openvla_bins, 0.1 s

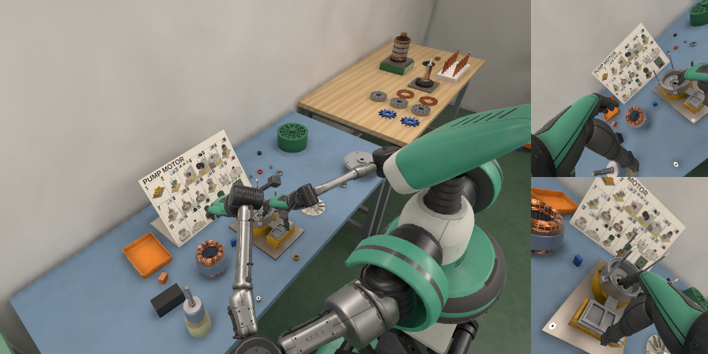R 40 162 1261, -5 74 68, -76 -47 46, 95, tips 15 -9 124, 24 101 126, 7 102 126, -10 40 66, -21 39 60. L -92 133 946, 3 75 66, 64 49 -59, 96, tips 15 12 123, 21 -106 124, 4 -106 125, -13 -107 122, -28 -104 102. Base. Camera 1056, -3 -75 -66

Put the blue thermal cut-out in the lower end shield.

127 121 122 128 128 128 251 128 128 128 128 128 128 128 128 128 128 128 128 128 128 128 128 128 128 128 128 128 255 128 128 128 128 128 128 128 128 128 128 128 128 128 128 128 128 128 128
